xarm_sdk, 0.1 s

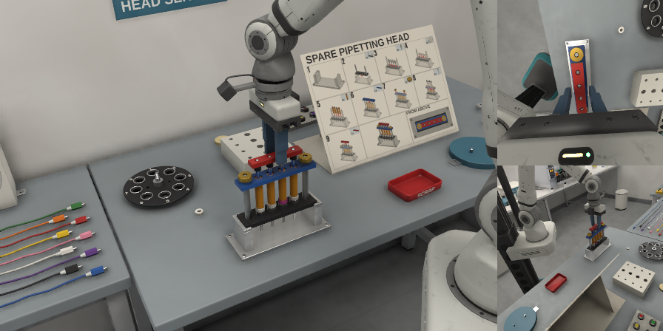R 458 -145 198, 0 0 -100, 69 -72 0, 34. Base. Camera 234 622 665, 29 -80 -52, -95 -31 -6
arm.set_servo_cartesian([458.3, -144.5, 198.0, 179.7, 0.0, 43.8])
arm.set_gripper_position(259)
base.move(0.0, 0.0, 0.0)

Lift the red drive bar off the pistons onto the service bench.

arm.set_servo_cartesian([458.4, -144.5, 197.7, 179.7, 0.0, 43.8])
arm.set_gripper_position(105)
